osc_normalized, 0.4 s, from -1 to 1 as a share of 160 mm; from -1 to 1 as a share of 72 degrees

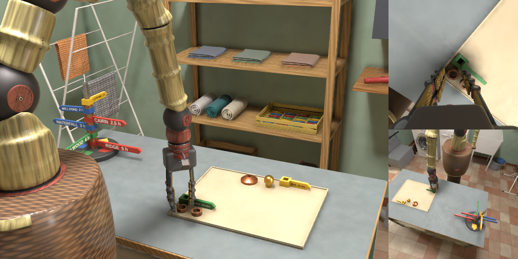R 412 -269 859, -1 0 -100, 44 -90 0, 46. Base. Camera -784 -541 1619, 90 17 -39, 17 -99 -4

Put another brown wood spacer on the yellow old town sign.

[-0.004, 0.005, -0.034, 0.000, 0.000, 0.000, 0.31, 0.000, 0.000, 0.000]
